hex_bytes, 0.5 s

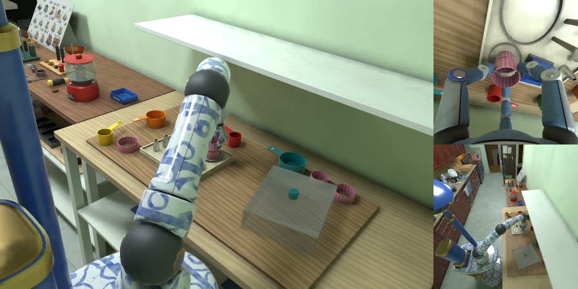R 26 635 1058, 3 99 11, -62 -6 78, 47, tips 0 -31 146, 27 15 146, -27 16 146. Base. Camera 1585, 3 52 85, 100 -6 0

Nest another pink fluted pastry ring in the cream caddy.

8167ED85D7FE80E801C6C800800800800800800800800800800800800
